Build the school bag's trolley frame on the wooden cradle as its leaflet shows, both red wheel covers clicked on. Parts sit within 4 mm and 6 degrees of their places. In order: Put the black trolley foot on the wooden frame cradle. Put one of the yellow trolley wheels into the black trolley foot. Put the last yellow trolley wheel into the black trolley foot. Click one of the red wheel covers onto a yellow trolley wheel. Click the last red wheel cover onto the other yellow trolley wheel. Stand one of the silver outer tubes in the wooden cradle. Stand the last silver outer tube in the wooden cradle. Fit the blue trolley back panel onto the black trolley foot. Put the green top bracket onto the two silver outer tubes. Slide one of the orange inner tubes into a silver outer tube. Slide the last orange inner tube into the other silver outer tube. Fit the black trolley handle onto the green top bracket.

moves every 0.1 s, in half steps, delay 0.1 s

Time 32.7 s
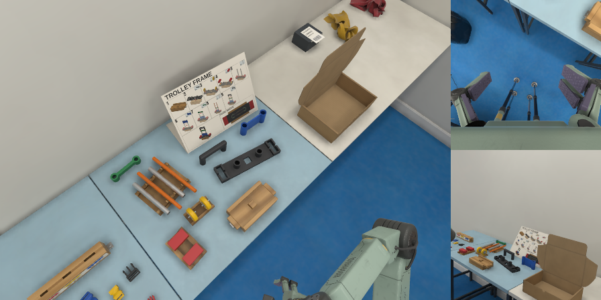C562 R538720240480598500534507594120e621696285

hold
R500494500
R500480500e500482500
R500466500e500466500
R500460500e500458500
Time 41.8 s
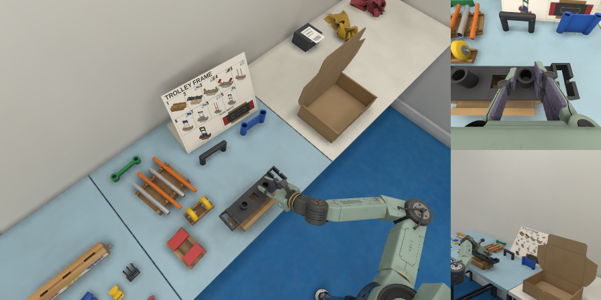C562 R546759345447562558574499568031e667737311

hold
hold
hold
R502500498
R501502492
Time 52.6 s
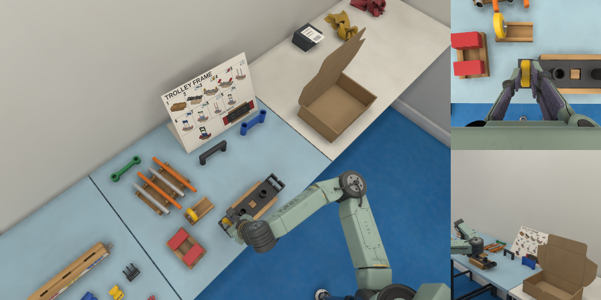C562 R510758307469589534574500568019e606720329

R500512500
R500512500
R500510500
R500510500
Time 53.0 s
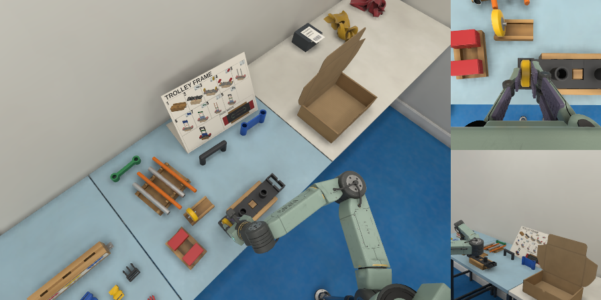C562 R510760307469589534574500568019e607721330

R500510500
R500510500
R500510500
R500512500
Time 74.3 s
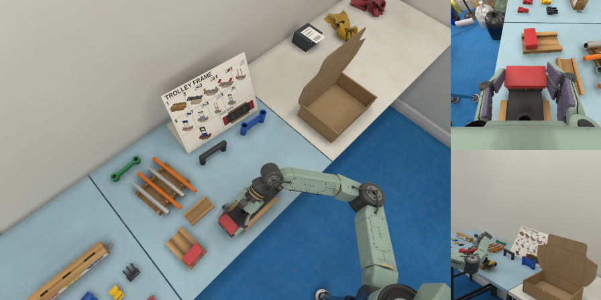C562 R510763309443564448432499573075e632740326

R500510500
R500510500
R500510500
R500510500
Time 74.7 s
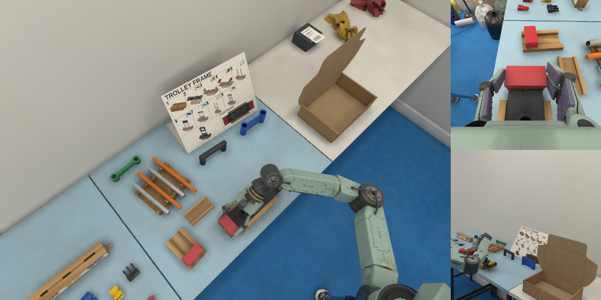C562 R510765309443564448432500573075e632741326

hold
hold
R500512500
R500518500
R500524500
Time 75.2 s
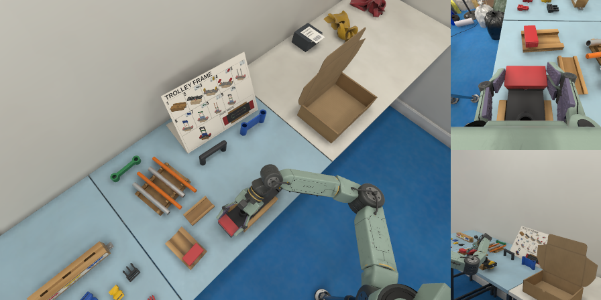C562 R510765309443563448432499574075e632742325

R500530500
hold
hold
R500520500
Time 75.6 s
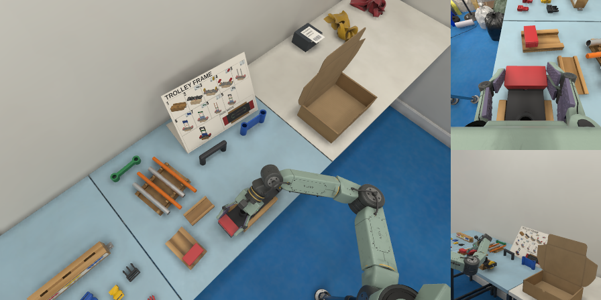C562 R510765309443563448432500574075e632743325

R500512498
R500502498
R500496498
R500494500
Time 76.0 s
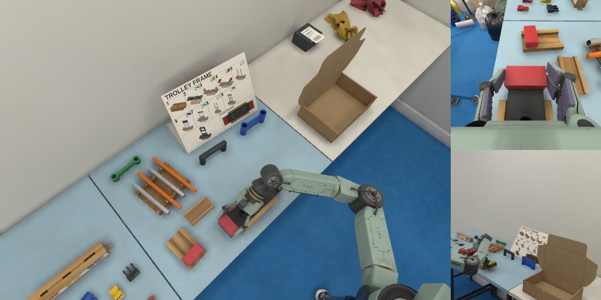C562 R510765309443563448432500574075e632742325

hold
hold
hold
hold
R500500500
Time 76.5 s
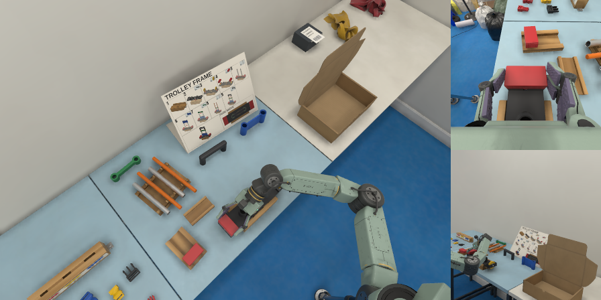C562 R510765309443563448432500574075e632742325

R500504500502500498517
hold
hold
hold
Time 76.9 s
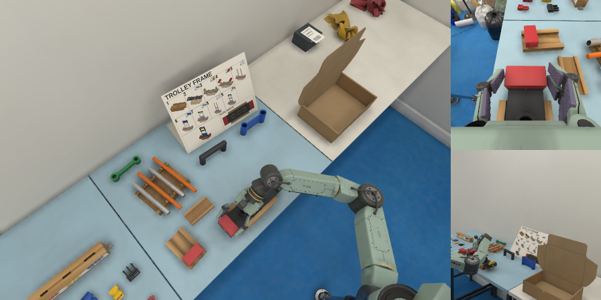C562 R510765309443564448432500574088e632742326

hold
hold
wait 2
R507492505
R513478511
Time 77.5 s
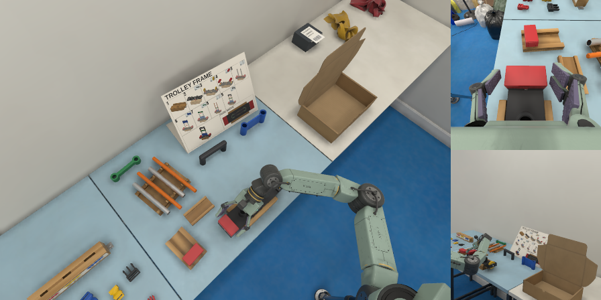C562 R510765309444564448432500573092e632741326

R524458522
R527446526498500502500
R493454511
R454474486498498500470
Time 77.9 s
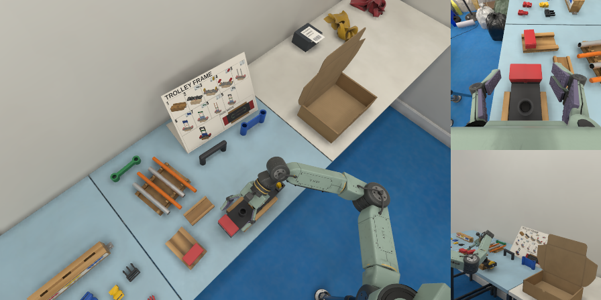C562 R513755313442563448433499574092e634737326

R424502461500496498500
R414524446500496500500
R418536440500494500500
R426540439500492500500
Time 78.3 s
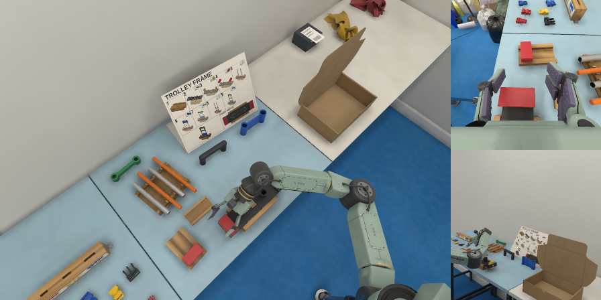C562 R496758303445563445429501571068e618737328

R445536451502492500500
R460528464502492500500
R476518478
R485510489
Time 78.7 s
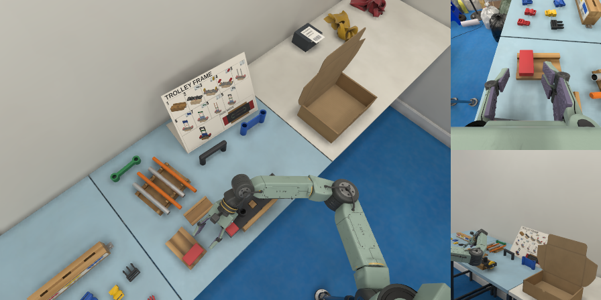C562 R486764295449564443426500567062e607738328

hold
hold
hold
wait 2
R493508491
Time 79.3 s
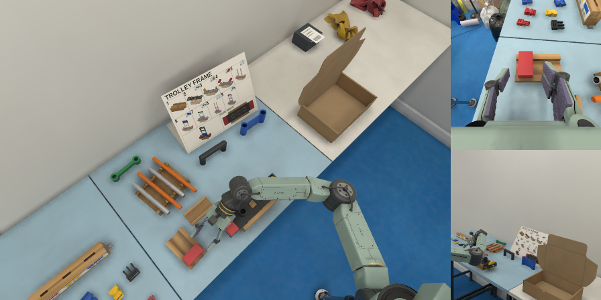C562 R486765294449564443426500567062e607739328

R484518481
R475530470
R471538467
R471538467
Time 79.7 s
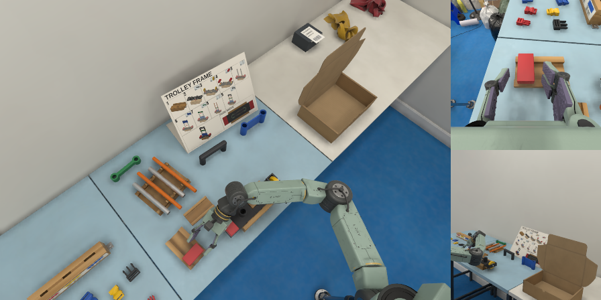C562 R481771289449564443426500567062e602741327

R475532472
R484522481
R493512491
hold
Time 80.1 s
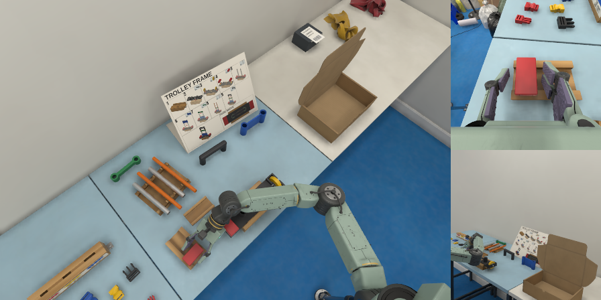C562 R477776284449564443426500567062e598743326

hold
R500500500500500500465
hold
hold
hold
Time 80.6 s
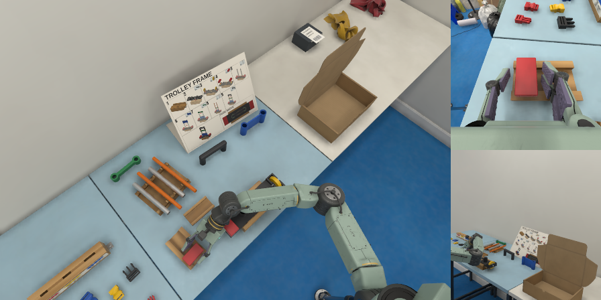C562 R477776284449564443426500567053e598743326

hold
hold
hold
hold
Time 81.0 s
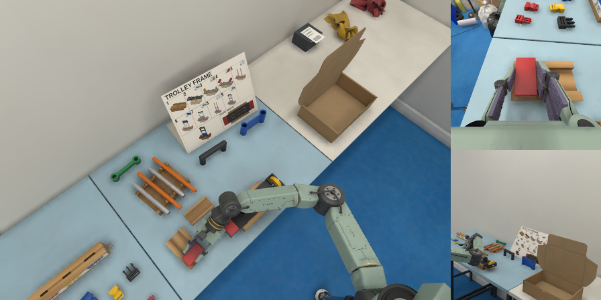C562 R477776284449564443426500567039e598743326

hold
hold
hold
hold
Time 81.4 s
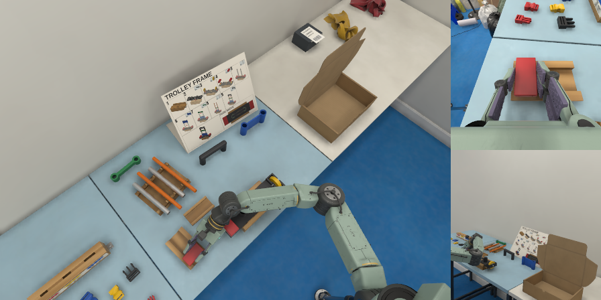C562 R477776284449564443426500567039e598743326

R502480504
R507456511500502500500
R523434530500510500500
R541422550500520500500
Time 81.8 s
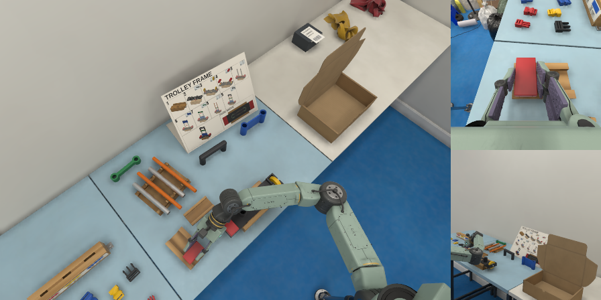C562 R479767287447564445428500570039e601739327

R559428567500532500500
R570444576500540500500
R578458579498546500500
R584468580498550500500
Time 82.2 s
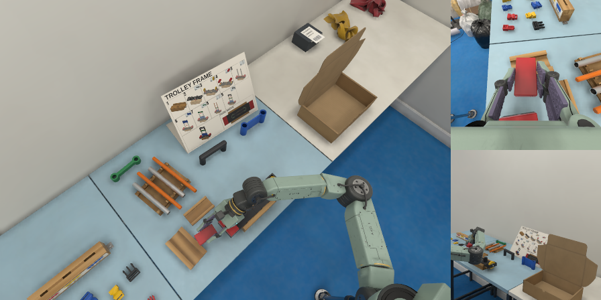C562 R494754303433564463452500587039e624730329

R588480578500552500500
R590488578500552500500
R596494577500556500500
R596498573500558500500
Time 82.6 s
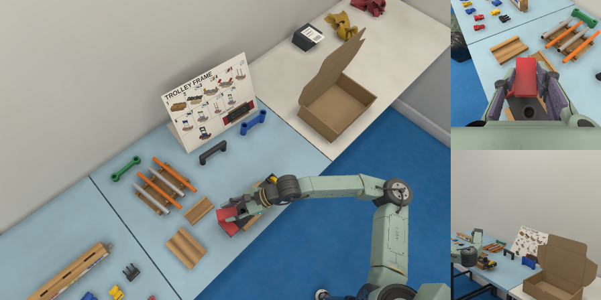C562 R514751320423564493491500600039e651721322

R595502571500558500500
R601504573500560500500
R601508571500562500500
R601510571500562498500
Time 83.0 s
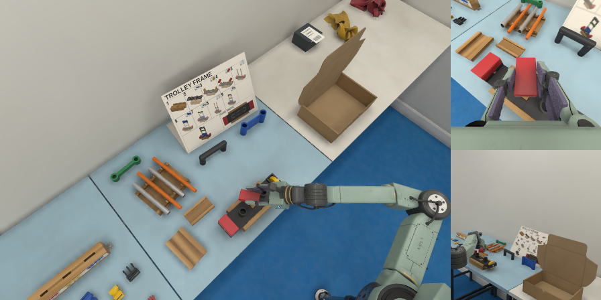C562 R536752335427563527534500594039e670715310

R597510569500558498500
R589510566500554500500
R572510555498544500500e522510478
R554508541498530498500
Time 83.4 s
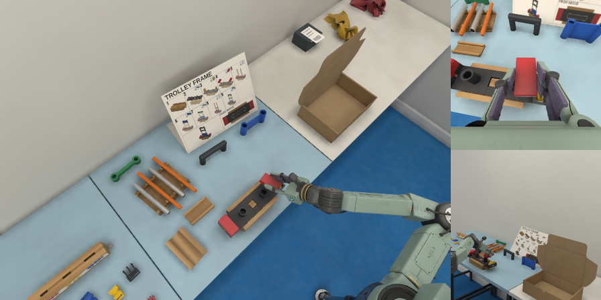C562 R555754349443563552568501574039e679718301

R531504525500516498500
R515502513500508498500
R505502506
hold
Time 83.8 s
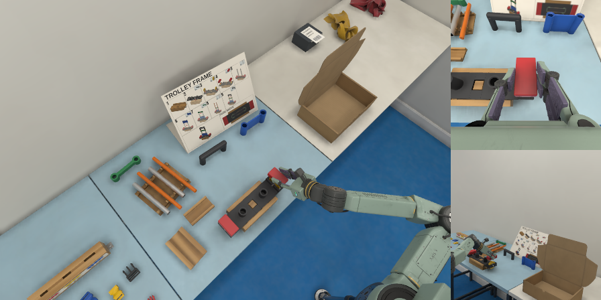C562 R560755353448564556573500568039e680718300

hold
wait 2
R500502500
R500506500500502502500
R502510500
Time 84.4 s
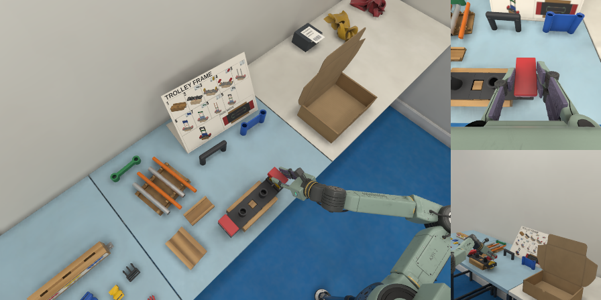C562 R560755353448564557574500568039e680718300

R502512498
R500512498
R500510500
R500510500
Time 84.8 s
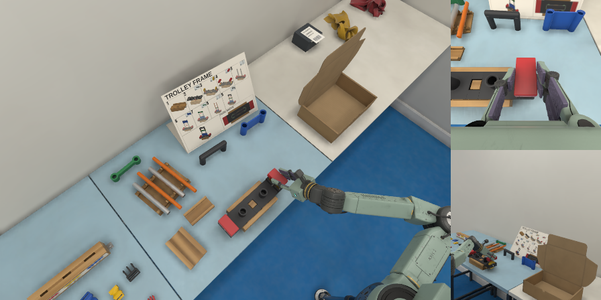C562 R560758352448564557574500567039e680721300

R500510500
R500510500
R500512500
R500512500
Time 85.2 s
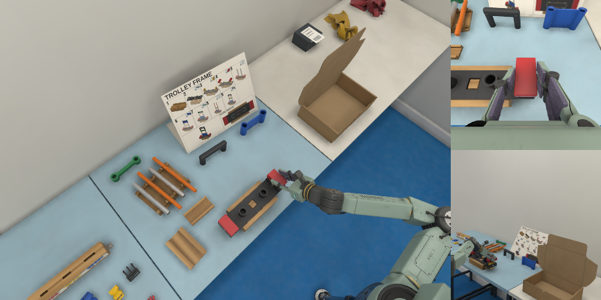C562 R560760352448564557574500567039e680722300

R500510500
R500510500
R500510500
R500510500
